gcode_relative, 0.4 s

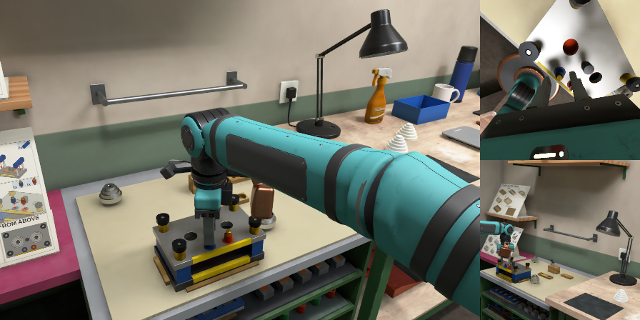R 431 -102 122, 0 -1 -100, 64 -77 0, 37. Camera 8 333 601, 56 -69 -45, -77 -64 4

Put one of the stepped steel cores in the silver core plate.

G91 G1 X4.9 Y-78.1 Z33.1 A0.0 B0.0 C0.0 S61.4
